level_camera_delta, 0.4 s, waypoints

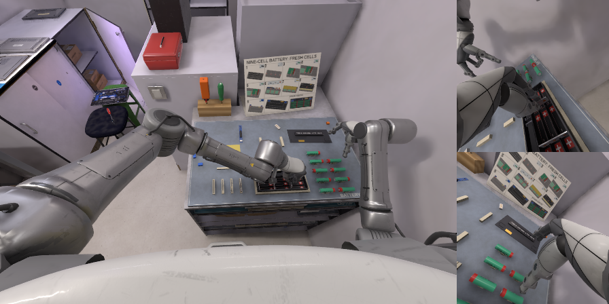R 468 604 441, 0 100 0, -4 0 100, 104, tips 9 -10 133, 26 112 135, 7 113 135, -11 43 72. L 266 686 308, 12 99 1, -99 12 -2, 0, tips 17 -42 134, 26 -55 136, 6 -56 135, -11 -46 60. Base. Camera 750, 0 84 55, 100 0 0

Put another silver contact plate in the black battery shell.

R500500500500500500500t500500500r500500500 L501510500500494500501t499488496i498506497m500504498r500500500 B500500500
